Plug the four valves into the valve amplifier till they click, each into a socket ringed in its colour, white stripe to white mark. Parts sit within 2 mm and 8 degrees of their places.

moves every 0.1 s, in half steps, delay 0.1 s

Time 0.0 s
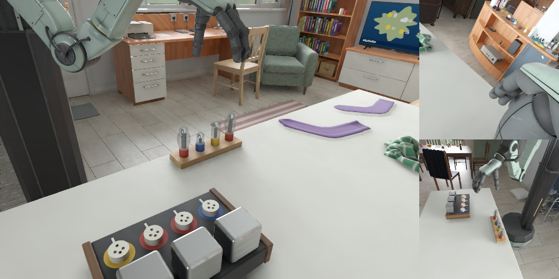C530 R507533413517599503580488442115t519487648i527625649m505626650r484626645e411541438

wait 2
Ri501500500m501500500r500488501
Ri502500500m502500500r500451492
Ri503500500m502500500r502431465
Rm502500500r503443438
Rr504475447
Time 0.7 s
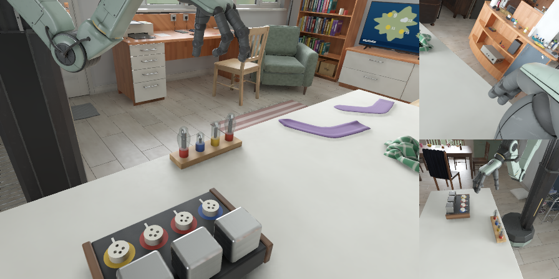C530 R507533413517599503580488442115t519487648i530625649m507626650r484561622e411541438

Rr501495472
hold
Ri500499500
R496504500t500504501i500494501m500496500
R488512504498498501500t500507501i500491501m500493500
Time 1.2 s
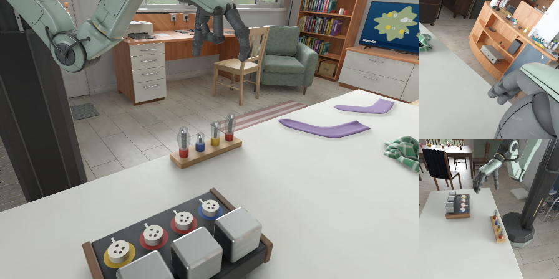C530 R507533413517599503580488442115t519487647i530624649m508626650r487548580e411541438

R477524508496492500500t500509501i500489500m500490500
R467534511490484499500t500510500i500490500m500490500
R460542515487478498500t500510500i500490500m500489500
R455546518485476497500t500510500i500490500m500489500
R452550517483474498500t500510500i500490500m500489500
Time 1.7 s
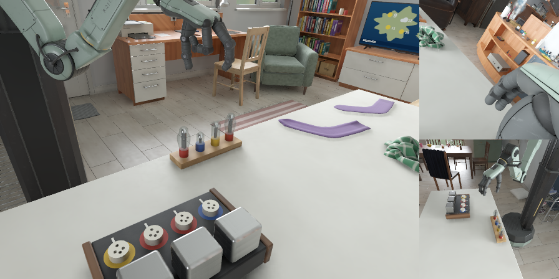C530 R499541416518598497587483454086t520502649i530606650m508610650r487548580e401548440

R452552517484472495500t500511500i500490500m500490500
R454550516484472495500t500511500i500496500m500490500
R454550516484472495500t500509500i500495500m500495500
R452550517485472492500t500503500m500495500
R451552515485472490500t500502500
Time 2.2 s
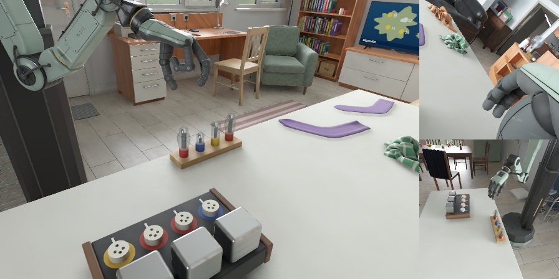C530 R486555420525596486595473483058t520518649i530595650m508596650r487548580e378558444

R453550514487472489500t500502500i500498500r500500499
R455548513488474491500t500509499i500495499m500495499r500500497
R457544514489478492500t500501500i500499500m500499500r500501500
R463540511494486494500m500501500r500500501
R471532509498492496500
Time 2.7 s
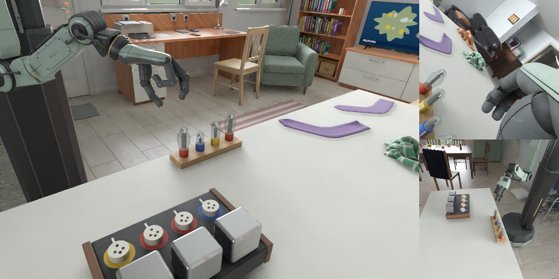C530 R474568424537591482593464509050t520522649i530591650m508591650r487549579e352562449

R481522506
R491510505
R498504501
hold
hold
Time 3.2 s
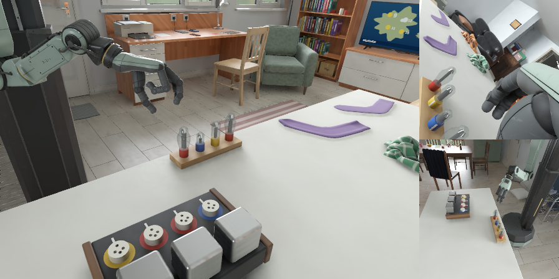C530 R471572425538591482592463511053t520520649i530592650m508593650r487548580e345562452

hold
R504504503498504501500
R510508506496508502500
R515512508495514503500
R519514510492520507500
R523518513490524507500
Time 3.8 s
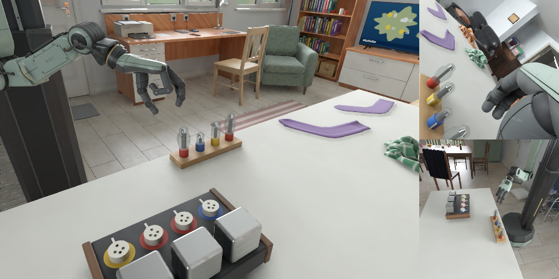C530 R472573426536591478593465506053t520520649i530592650m508593650r487548580e346562451

R525520514489528508500
R525518514489528508500
R525518514489526508500
R522516511490522507500
R518512508494516506500
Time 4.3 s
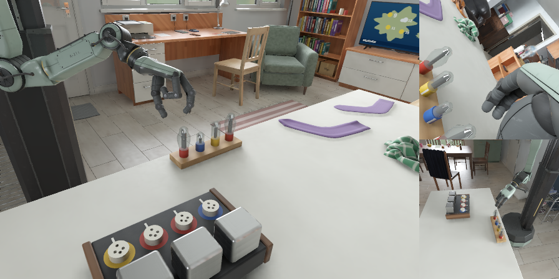C530 R479579429520590462595472485053t520520649i530592650m508593650r487548580e356562450

R515510506496510502500
R512510505498504501500
hold
R501500502500500500500
hold
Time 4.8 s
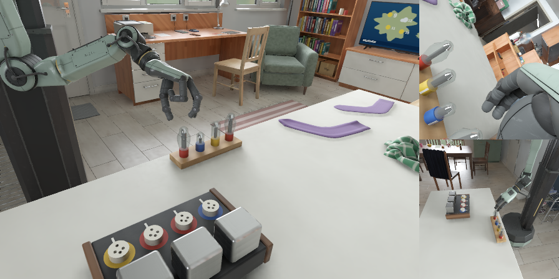C530 R482581430514589457594474478053t520520649i530592650m508593650r487548580e362561451

R500500500
R501502497
R502508492
R504520486
R508540477
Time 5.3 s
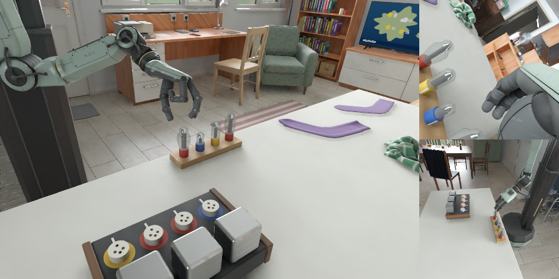C530 R482582429515589457594474478053t520520649i530592650m508593650r487548580e362561451

R511554474
R507556480
R503552489
R500536496
R499522498
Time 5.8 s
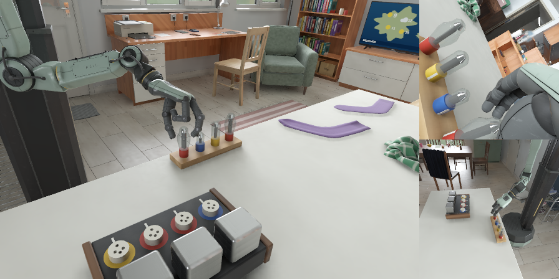C530 R484595424514589457594474478053t520520649i530592650m508593650r487548580e361561450

hold
hold
R500500500
hold
Rt500502500i500498500m500499500
Rt500505500i500495500m500495500
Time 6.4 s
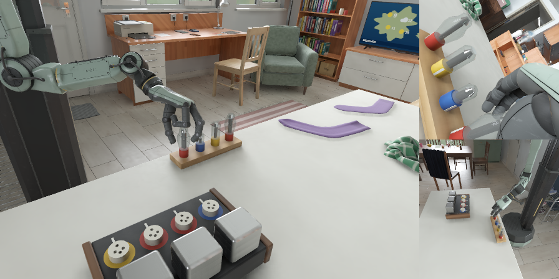C530 R484598424515589457594474478053t520520649i530592650m508593650r487548580e360561450

Rt500505500i500495500
Rt500505500i500495500m500495500
Rt500504500i500494500m500495500
Rt500504500i500494500m500495500
Rt500504500i500494500m500495500
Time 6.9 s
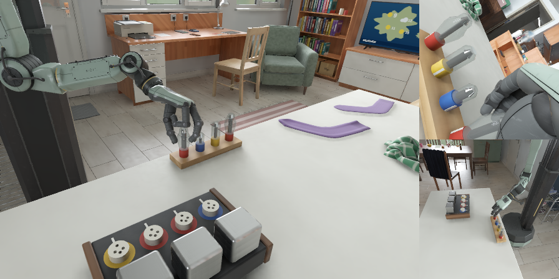C530 R484598424515589457594474478038t520527649i530583650m508585650r487548580e360561450

Rt500501500i500499500m501500500
Rt500511497i500495498m500496498r500500498
Rt501522494i499490497m500491497r500500496
Rt502528492i499487496m499488496
R500492500m499488496r500500496
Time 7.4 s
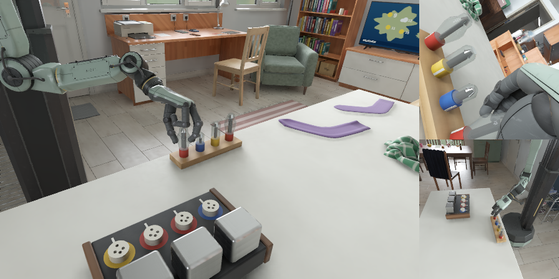C530 R484598424515589457594474478034t519529648i531581650m508583649r487548577e360561450

R500484500t503527492i498486496m499487495r500500497
R500478500m500487496r500500497
R500474500r500501497
R500470500
R500474500r500501497
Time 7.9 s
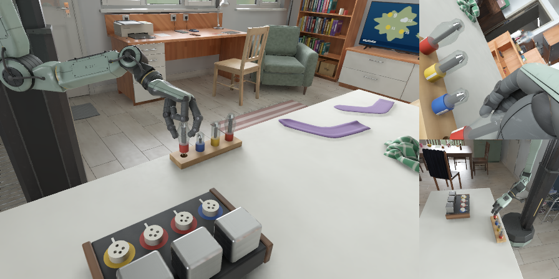C530 R484593424515589457594474478033t520530648i531581650m508583649r487549572e361561450

R500484500
Rr500501497
hold
hold
R500492496r499502499
R500484487
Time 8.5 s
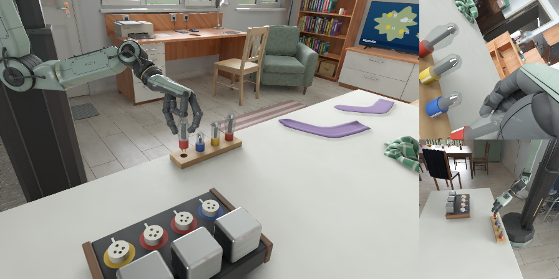C530 R484590424515589457594474478033t520530648i531581650m508583649r487550568e361561450

R497478465500494500500
R495478444500488500500
R491480430501482502500
R490482423501474502500
R490482423500470500500
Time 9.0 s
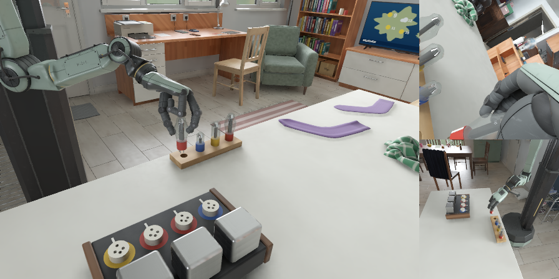C530 R483585413517589459596475486033t520530648i531581650m508583649r486552567e361561448

R490482423500470500500
R492484422500468500500
R492486422500468500500
R491486421500468500500
R492484418500466500500
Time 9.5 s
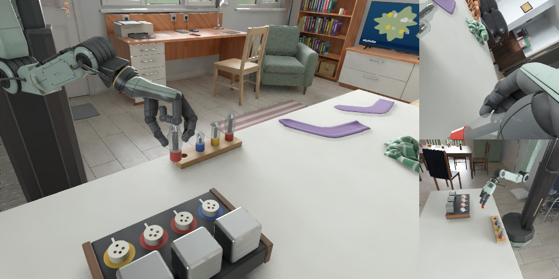C530 R481581391529590466596475515033t520530648i531581650m508583649r486552567e364561442

R491484416501466502500
R493484415501466502500
R493484415501466502500
R493486415501466502500
R491486416501466502500
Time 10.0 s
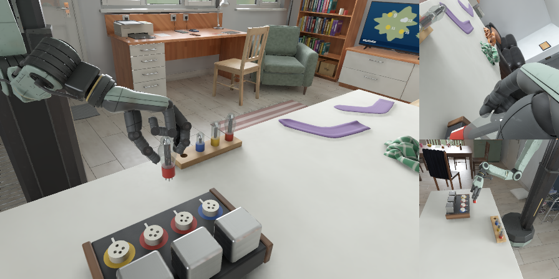C530 R479577369538590477586475545033t520530648i531581650m508583649r486552567e376555423

R492488418499468503500
R493488420498472501500
R492492427500476500500
R492496431501482502500
R494500439499488503500
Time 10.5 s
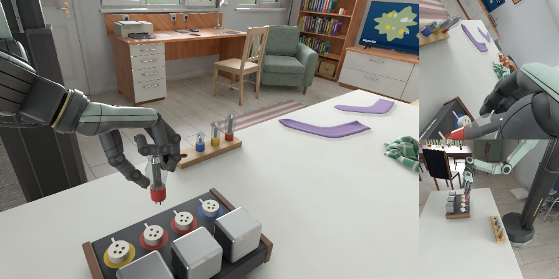C530 R477574347543590489568475569033t520530648i531581650m508583649r486552567e386540398

R497508452t504527492
R497512470
R499512489
R499508498
R500504500500500500500
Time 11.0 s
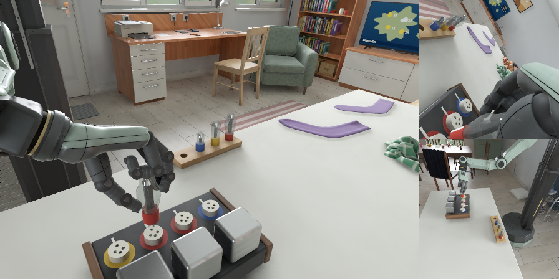C530 R476576336543590492565476572033t521529648i531581650m508582649r486552567e389530388

R500502500
hold
hold
hold
R502508504498498501500
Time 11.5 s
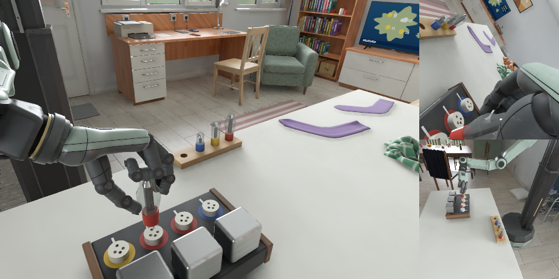C530 R476577336543590492565476572033t521529648i531581650m508582649r486552567e389530387

R505516504496494500500
R504518503
R500516500
R498514501
R500510500
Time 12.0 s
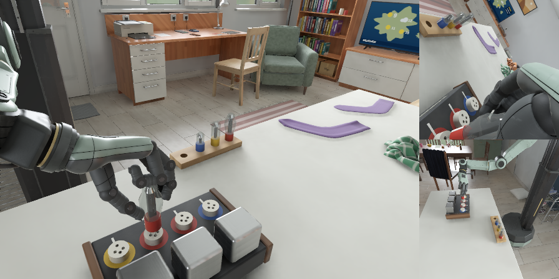C530 R477581336543590491563477574033t521529648i531581650m508582649r486552567e390530387

R500510500
R500512500
hold
hold
hold
R500514500t502527492
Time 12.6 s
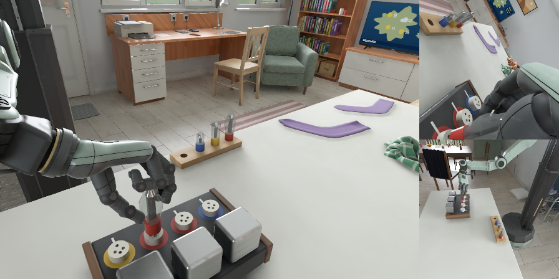C530 R477583336543590491563477574033t521530648i531581650m508582649r486552567e390529387

R500520500
R498524501
R500526500
R500530500
R500530500
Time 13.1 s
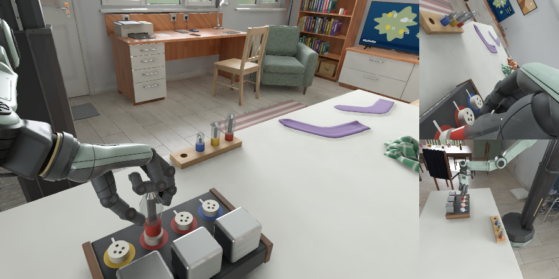C530 R477584336543590491563477574033t520530648i531581650m508583649r486552567e390529387

R500526500
hold
hold
R503514501
R503506501500500504500
R503500501
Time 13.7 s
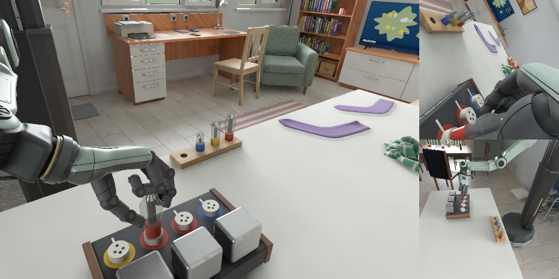C530 R477585336543590491563477574033t520530648i531581649m508583649r486552567e390529387

R500496500
R500494500
hold
hold
R500498500t500514497i499493499m500494498
R500500500t499500500i499500500m500499500
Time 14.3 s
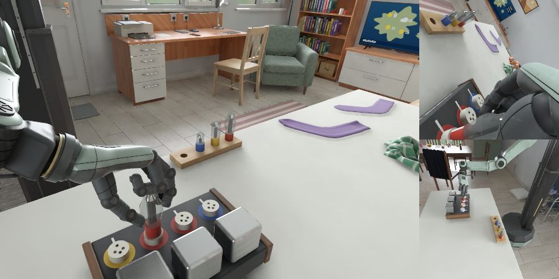C530 R477585336542590491563478574033t521530648i531581650m508582649r486552567e390529387

Rt500499500i500501500m500501500
R500502500
Rt500500499i500501500m500501500
Ri500501500m500501500
Rt500496500i500505500m500505500r500500501
Rt499491500i500509500m500509500r500498505
